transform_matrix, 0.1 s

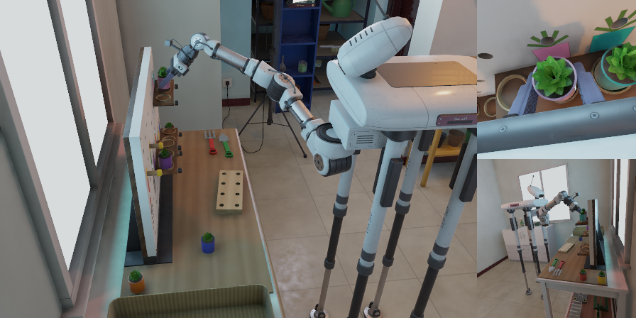R 826 -460 408, 71 2 -71, 3 -100 0, 47. Base. Camera 679 1201 1116, -8 -83 -55, -100 9 0
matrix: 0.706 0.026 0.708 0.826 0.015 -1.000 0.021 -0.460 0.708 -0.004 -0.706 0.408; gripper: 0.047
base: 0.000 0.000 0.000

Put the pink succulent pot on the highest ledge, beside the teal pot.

matrix: 0.699 0.026 0.715 0.829 0.013 -1.000 0.024 -0.460 0.715 -0.008 -0.699 0.398; gripper: 0.041
